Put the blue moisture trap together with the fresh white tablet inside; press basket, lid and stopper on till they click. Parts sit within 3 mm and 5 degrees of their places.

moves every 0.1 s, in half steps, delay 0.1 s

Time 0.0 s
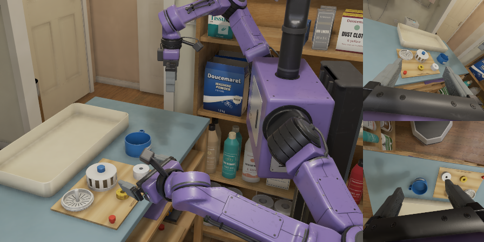C527 R495624559500600500495500400094e549568623 L477635449445533577571471564094e586636384

hold
R500496500 L500496500
R500484500e500484500 L500484500e500484500
R500466500e500466500 L500466500e500466500
R500448500e500450500 L500448500e500450500
R502436501e504442498 L502436501e498444499
R502436501e504442498 L502436501e498446499
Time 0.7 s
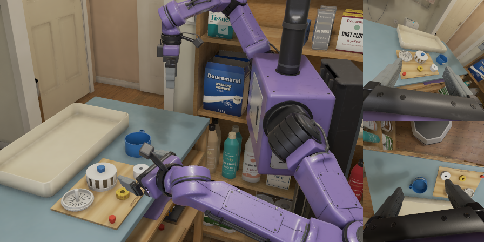C527 R495618559500600500495500400094e549561623 L477630449445533577571471564094e585630384

R500442500e501444498 L500442500e498446499
R500444500e498446499 L500444500e500446500
R498446499e498446499 L500444500e500446500
R500448500e500446500 L500446500e500446500
R500446500e500446500 L500446500e500446500
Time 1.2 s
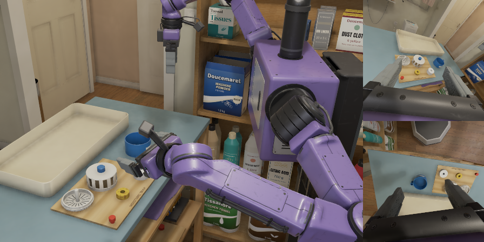C527 R495606559500600500495500400094e550550623 L477617449445533577571471564094e585618384

R502448501e500446500 L500448500e500446500
R500452500e499450502 L500454500e502448501
R500468500e496460502 L500468500e503458502
hold
R500496500
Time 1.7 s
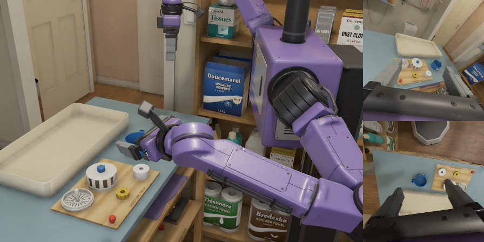C527 R495596559500600500495500400094e549540623 L477608449445533577571471564094e586609384

L500500500
hold
hold
B500500501
B498500509
B495500525
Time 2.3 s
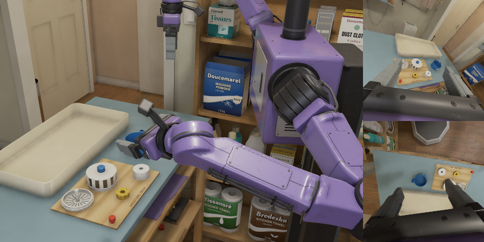C527 R495596559500600500495500400094e549540623 L477608449444533577571471564094e587609384

B492500544
R503498495 L503498495 B490499560
L505498493 B488499569
B487499571
B488499567
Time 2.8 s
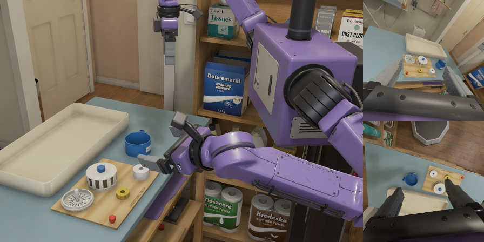C527 R493596541500600500513500401094e533540612 L495608430432533565558471576094e617609386

B490499558
B492500544
B495500526
L496500502
R498500503 L495500504
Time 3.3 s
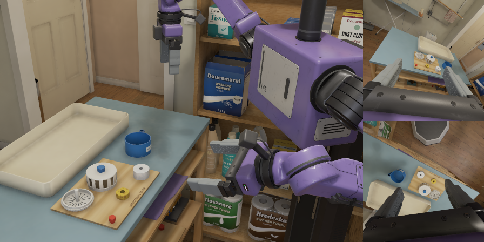C527 R494596525500600500528500404094e523540604 L514607415422532554546471584094e638609391

hold
hold
L502500501
hold
hold
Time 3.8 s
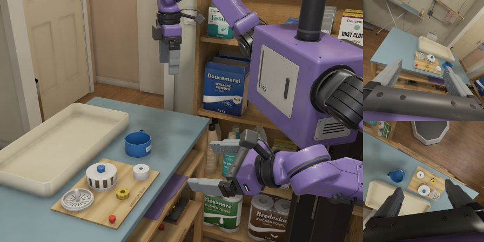C527 R494596525500600500528500404094e523540604 L513608416422533554546471584094e637609391

hold
hold
R481520492501480506460
R462540481504458512460
R440562467508432520462
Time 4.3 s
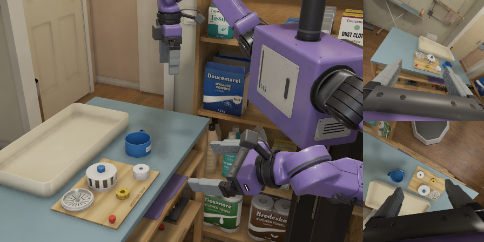C527 R493597525499600500533501406067e521541603 L513608416422533554546471584094e637609391

R426574460510420524500e439540465
R419582455513412526500e434548461
R419584455516410526500e436554460
R418584457520408527500e441552456
R418584457523408526500e445554454
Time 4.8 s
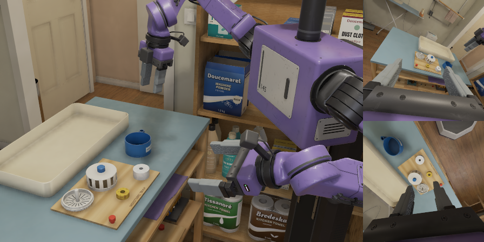C527 R477613517481598503578517439044e508550594 L513608416422533554546471584094e637609391

R416584456528410527500e449556452
R417584454530412526500e452558449
R417582454535412527500e458558446
R419582455538414526500e461558444
R419582455543416526500e467558440
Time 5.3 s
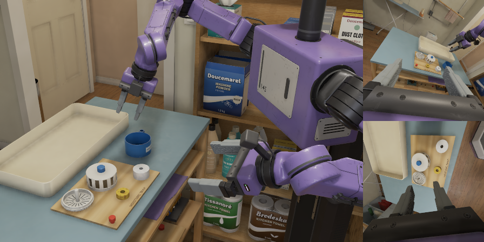C527 R460630508462592506592538502044e499562583 L513608416422533554546471584094e637609391

R421584456546418525500e470560438
R424588459549418525500e474562436
R429592462552420524500e479562439
R435596467555422522500e484560435
R440600470558426521500e490560431
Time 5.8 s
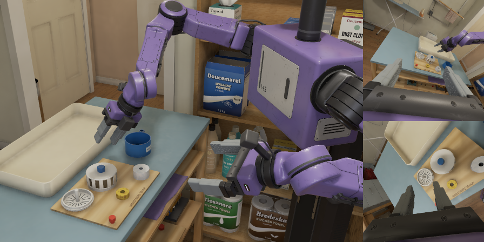C527 R444648499443582508566539564044e493574570 L513608416422533554546471584094e637609391

R446600472560430523500e495560428
R451600473560432523500e499562428
R457590477557440520500e503560433
R464574482550452516500e506554443 Le500498500
R476548488534470511500
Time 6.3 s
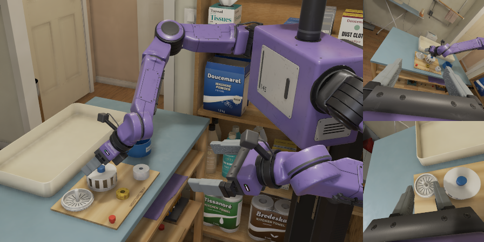C527 R434668493428569509522510597044e493586555 L513608416422533554546471584094e637609391

R489522495517484507500
hold
hold
R500500500
hold
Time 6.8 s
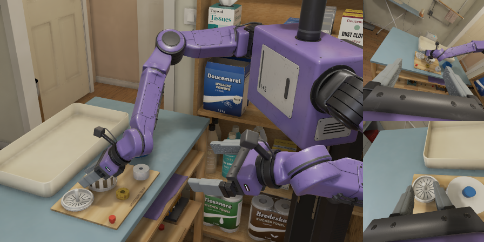C527 R432673492425565509512500599044e493589553 L513608416422533554546471584094e637608391

R489512502
R473534503
R458556507
R452574505
R457574506e516564474
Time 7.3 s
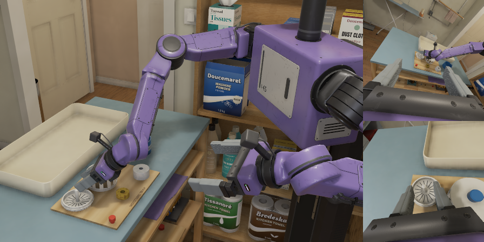C527 R426680493425565510513500599044e495595550 L513608416422533554546471584094e637608391

R469564503e516558477
R483544503
hold
R497510500
hold
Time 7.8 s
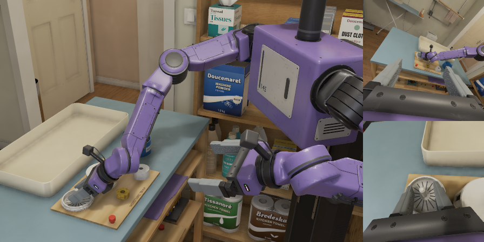C527 R422689494425565510513500599044e497603546 L513608416422533554546471584094e637608391

hold
hold
R502500501498500499460
R502500501498500499460
R500498500500500500468
R500500500
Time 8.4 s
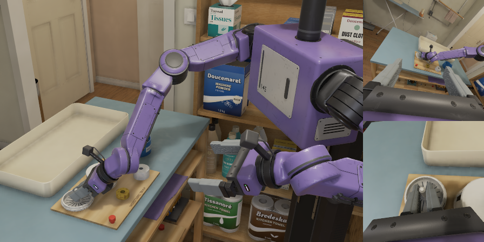C527 R422689494425566509512500599010e497603547 L513608416422533554546471584094e637608391

R500496500
R500482500
R500460500498500499500
R501430506498502499500e484448530
R506406516500504497500e479434544
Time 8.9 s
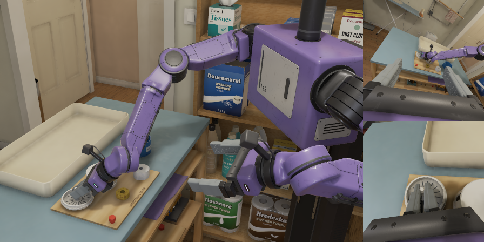C527 R422686493425566509512500599010e495598548 L513608416422533554546471584094e637608391

R520398541501506498500
R534406570501508498500
R547436599500510500500
R555468620500510500500e496446607
R561496629500510500500e503462607
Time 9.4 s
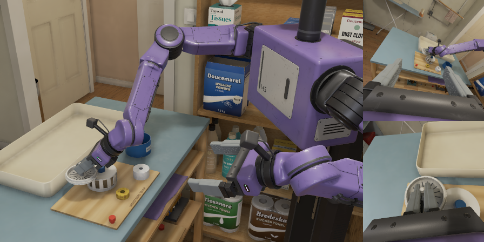C527 R427668505426566512516501599010e492582565 L513608416422533554546471584094e637609391

R563508633501510498500e508476606
R563512633503510500500e515482604
R566514632503510500500e521488605
R566516632503508500500e528492606
R564514631500508500500e536494606
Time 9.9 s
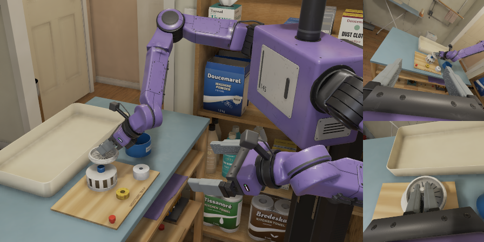C527 R441669532427566517522500597010e496578588 L513608416422533554546471584094e637609391

R559514622500508500500e539498598
R553512608500508500500e539500586
R542510586e537504573
R534508566
R521504539
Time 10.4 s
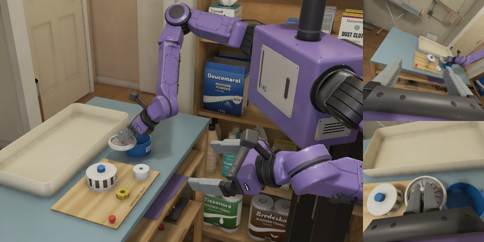C527 R452671554427566520527501596010e504578605 L513608416422533554546471584094e637609391

hold
hold
hold
hold
R508502520
